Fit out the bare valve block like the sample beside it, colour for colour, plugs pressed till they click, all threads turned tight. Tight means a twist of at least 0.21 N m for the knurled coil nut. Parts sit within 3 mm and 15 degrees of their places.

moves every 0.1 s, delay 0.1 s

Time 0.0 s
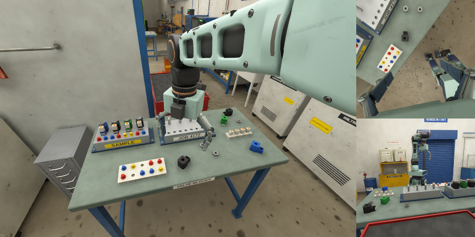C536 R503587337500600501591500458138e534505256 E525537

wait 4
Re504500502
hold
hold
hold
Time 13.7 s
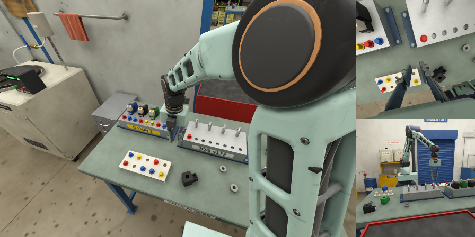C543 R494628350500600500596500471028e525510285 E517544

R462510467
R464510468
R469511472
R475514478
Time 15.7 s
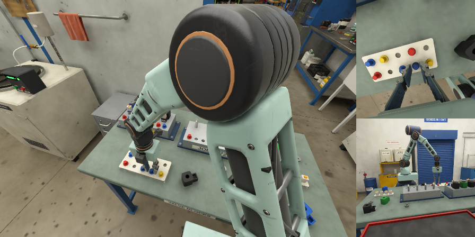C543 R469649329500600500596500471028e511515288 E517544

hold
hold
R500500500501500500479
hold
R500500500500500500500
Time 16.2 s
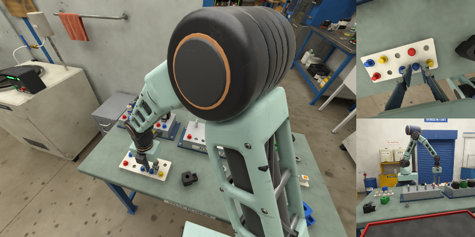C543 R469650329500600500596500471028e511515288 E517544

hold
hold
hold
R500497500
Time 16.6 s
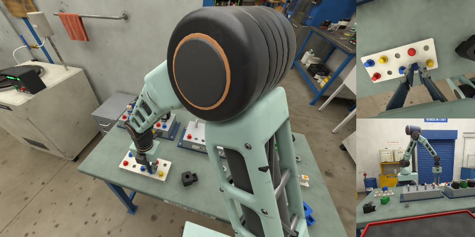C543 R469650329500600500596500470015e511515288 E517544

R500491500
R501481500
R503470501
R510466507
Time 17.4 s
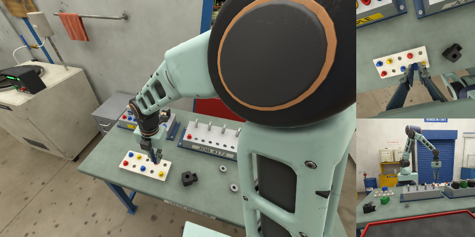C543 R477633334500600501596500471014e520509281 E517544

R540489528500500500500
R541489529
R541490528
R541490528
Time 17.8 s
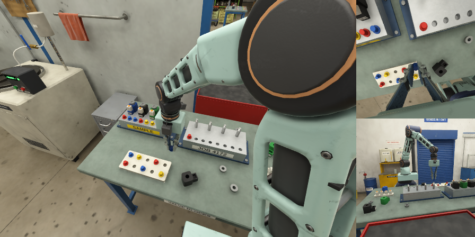C543 R495628346499600500596501471014e526508282 E517544

R540490528
R536490525
R532492522
R527496518
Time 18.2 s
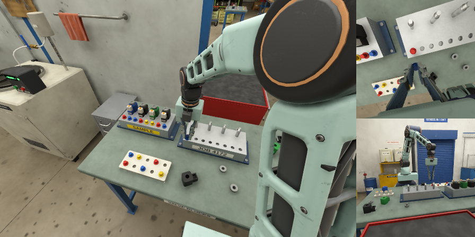C543 R512624358499600500596501471014e531509285 E517544

R521502514
R514509510
R507518505
R502519502
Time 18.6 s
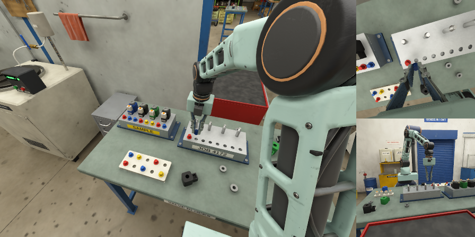C543 R521624364500600500596500471014e533511289 E517544

R500514500
R500508499
hold
hold
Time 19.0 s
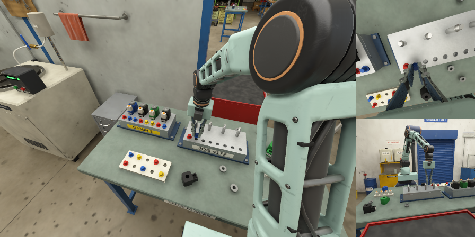C543 R522631364500600500596500471014e533513292 E517544

hold
hold
hold
R500505500
R500510500
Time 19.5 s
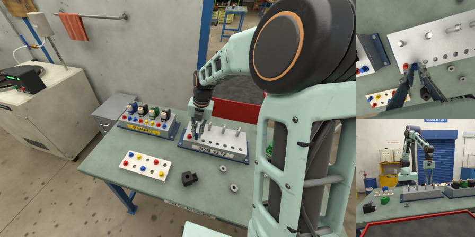C543 R522631364500600501596500470014e533513292 E517544

R500513500
R500513500
R500514500
R500515501
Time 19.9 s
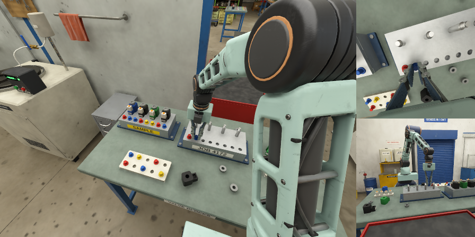C543 R522635365500600501596500470014e533514295 E517544

R500511501
R500504501
R500501501
R500498501
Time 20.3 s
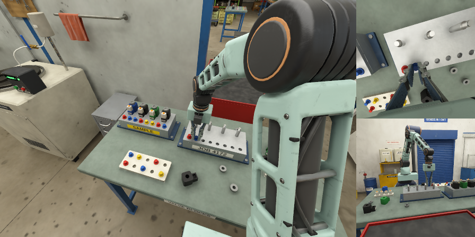C543 R522636364500600501596500470014e533514295 E517544

R500497501
hold
hold
R500500500
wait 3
R500500500500500500510
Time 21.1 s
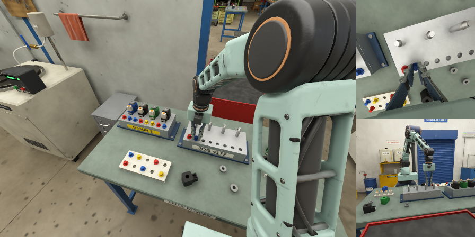C543 R522636364500600500596500470014e533514295 E517544

hold
hold
hold
R500497500
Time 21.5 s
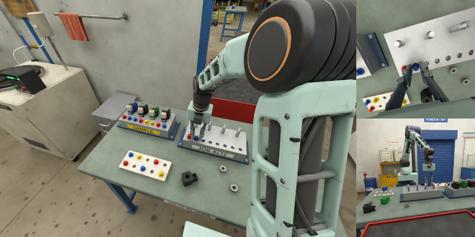C543 R522636364500600500596500470025e533514295 E517544

R499490500
R499482500
R499477500
R496477498500500500503
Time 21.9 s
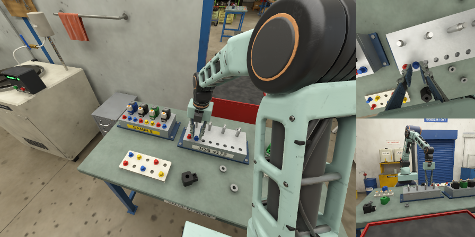C543 R522631364500600501596500470025e533513293 E517544

R488484494
R479493489
R471502485
R464507482
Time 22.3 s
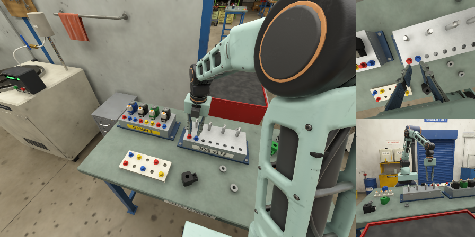C543 R517625362500600501596500470028e532510288 E517544

R458509479
R455509477
R454509476
R454510476
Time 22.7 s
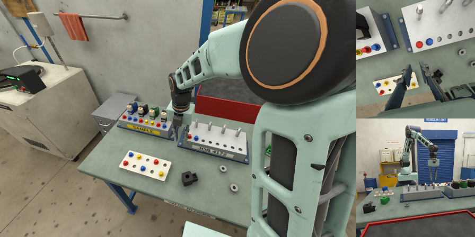C543 R499628353500600501596500470028e527510286 E517544

R455510477
R455510477
R455509477
R457509477
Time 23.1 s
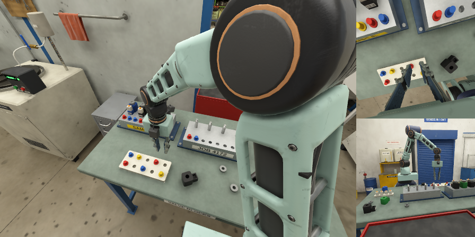C543 R479632343500600501596500470028e520511285 E517544

R462508480
R470510485
R478514489
R486517493
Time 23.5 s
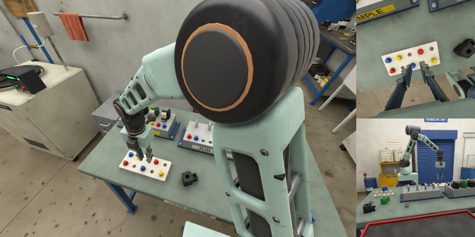C543 R463636334500600501596500471028e512513286 E517544

R494515497
R499510499
hold
hold
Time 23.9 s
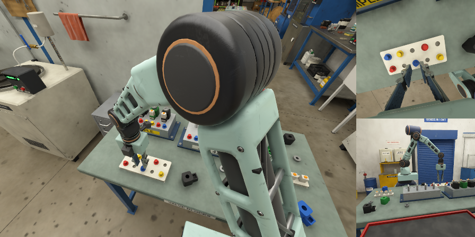C543 R459642332500600500596500471028e508516288 E517544

hold
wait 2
R499505500
R499510500
R500513500
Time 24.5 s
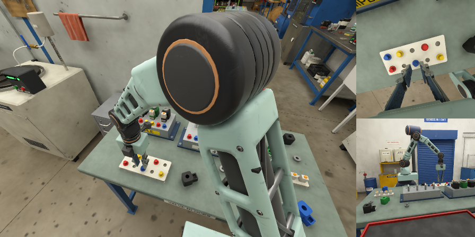C543 R459643332499600500596501471028e508516288 E517544

R500514500
R500512500
R500508500
R500504500
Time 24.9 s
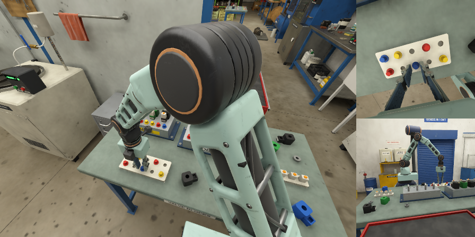C543 R459649332500600500596500471028e506518291 E517544

hold
hold
R500500500500500500479
hold
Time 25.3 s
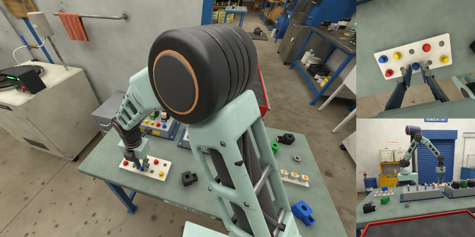C543 R459650332500600500596501471028e505519291 E517544

hold
hold
hold
hold
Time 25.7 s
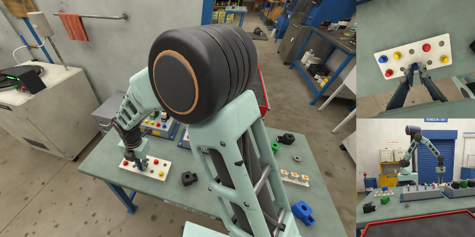C543 R459650332500600500596501471015e505519291 E517544

R500499500
R500494500
R500486500
R503474501
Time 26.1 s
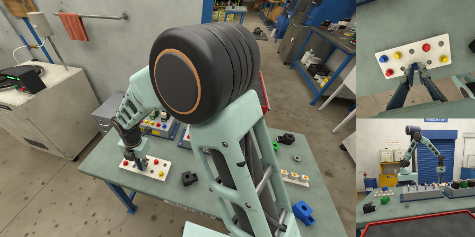C543 R459648332499600500596501471014e506518290 E517544

R507467503
R517468507
R527475511
R537483516
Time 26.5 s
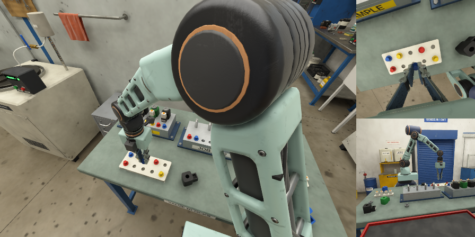C543 R464635335499600501596501471014e512513285 E517544

R543488518
R546490519499500499500
R546489519
R546489520
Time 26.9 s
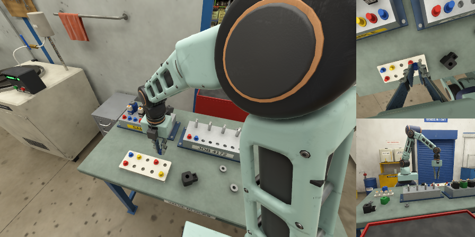C543 R480630341500600500596500471014e521510283 E517544

R547490520
R546490519
R546489519
R546489519
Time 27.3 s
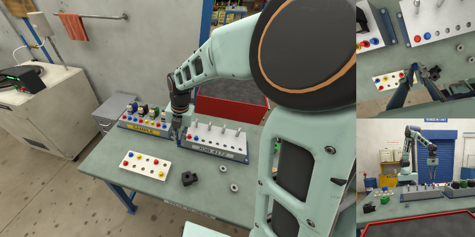C543 R501625350500600500596500471014e528508282 E517544

R545490520
R540492517
R535494515
R528502511
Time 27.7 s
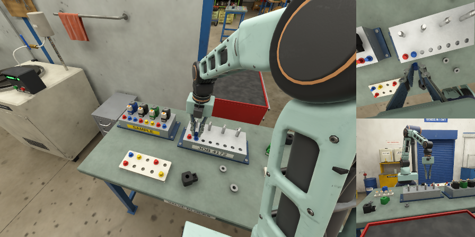C543 R522621358500600500596500471014e534508283 E517544

R522510509
R513519506
R505523502
R501519501
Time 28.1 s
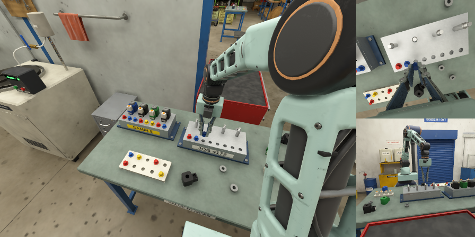C543 R530626362500600499596500470014e536510288 E517544

R500512500
R500506500
hold
hold
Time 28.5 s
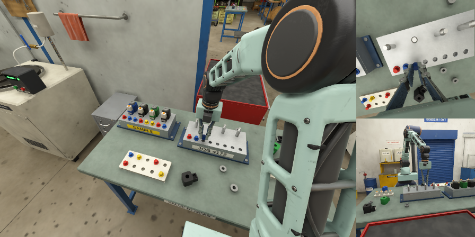C543 R530631362500600500596500471014e536511290 E517544

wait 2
R499504499
R499509499
R499513499
R499514500
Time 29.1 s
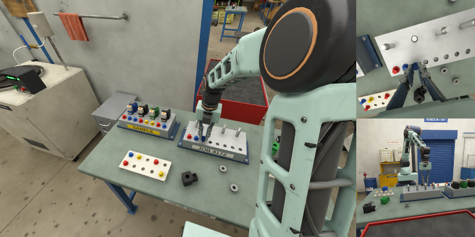C543 R530633361500600500596500471014e536512291 E517544

R499513500
R499514500
R499508500
R499505500
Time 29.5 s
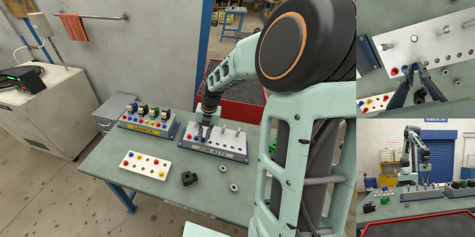C543 R530636362501600500596500471014e535513294 E517544

R499501500
R499498500
hold
hold
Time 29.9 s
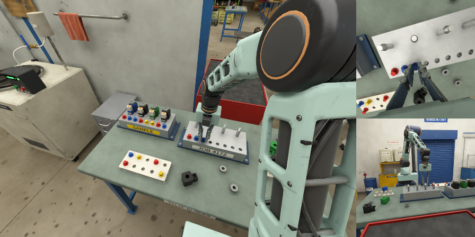C543 R530636361501600500596499471014e535513292 E517544

R500500500
hold
hold
hold
R500500500500500500510
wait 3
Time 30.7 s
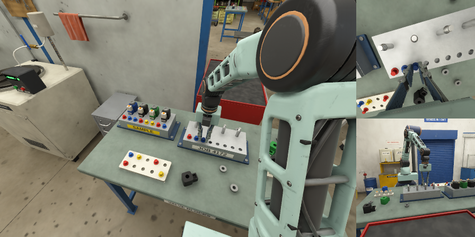C543 R530636361501600500596499471023e535513293 E517544

R499497500
R499490500
R498482500
R498476499
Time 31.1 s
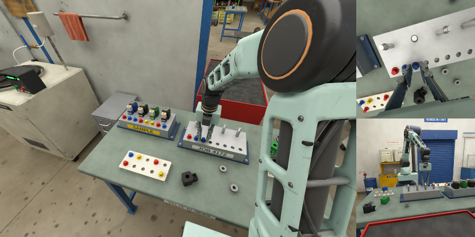C543 R530635361501600500596499471025e535512291 E517544

R494478498500500500503
R486485495
R477494491
R466501488
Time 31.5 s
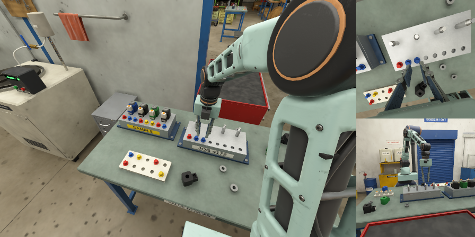C543 R527625360501600500596500470028e535509286 E517544

R459505485
R453507483
R451507481
R449508480499500501500
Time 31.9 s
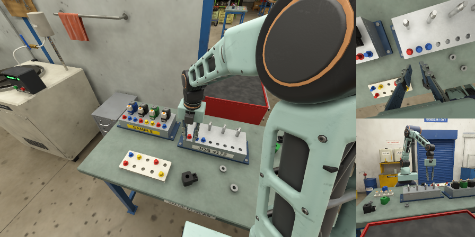C543 R510626354501600500596499471028e530509284 E517544

R450507482
R452507483
R455509483
R460512485
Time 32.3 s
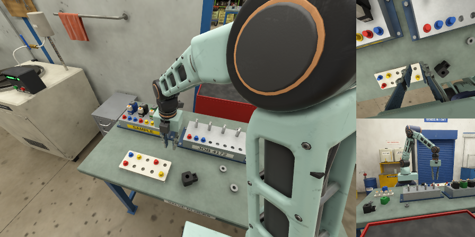C543 R488630346500600499596499471028e523510284 E517544

R468518488
R478524492
R489524496
R497518499
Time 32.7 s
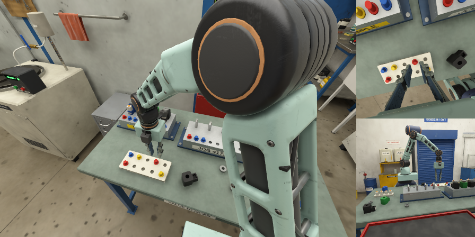C543 R474636341500600499596499471028e516513288 E517544

R500511500
hold
hold
hold
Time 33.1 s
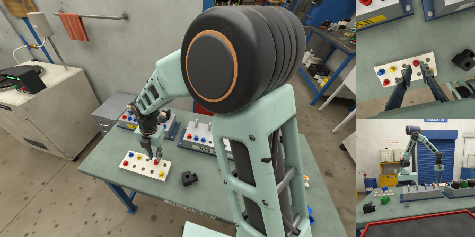C543 R473643341500600499596500471028e514515291 E517544

hold
hold
R500505499
R501509499
R501513499
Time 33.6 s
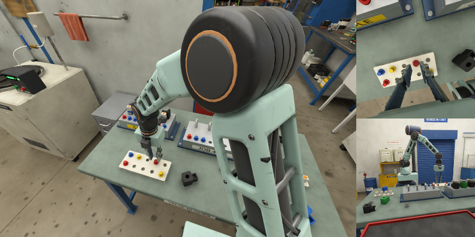C543 R473644340500600499596500471028e514515291 E517544

R500514500
R500512500501500500500
R500508500
R500504500
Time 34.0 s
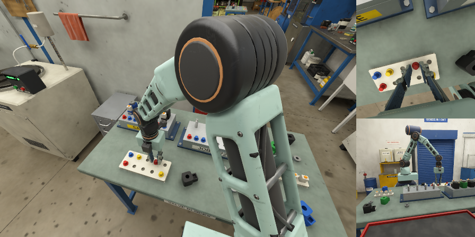C543 R473649340500600500596500471028e512517293 E517544

hold
hold
R500500500500500500479
hold
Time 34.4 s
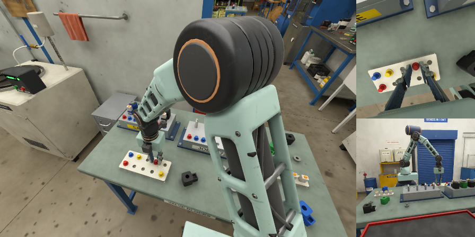C543 R473650340500600500596500471028e512518293 E517544

R500500500
hold
hold
hold
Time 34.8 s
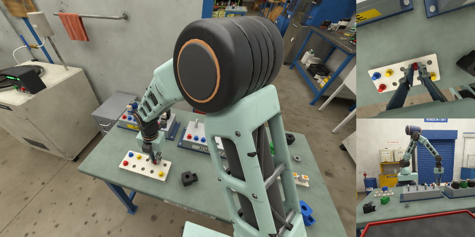C543 R473650340500600500596500471015e512518293 E517544

R500499500
R500493500
R501486500
R503474501
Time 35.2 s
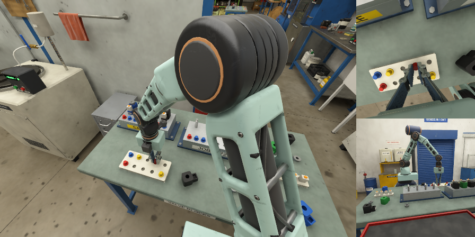C543 R473648340500600500596500471014e512517293 E517544

R508465502
R519467505
R530475509
R539482513
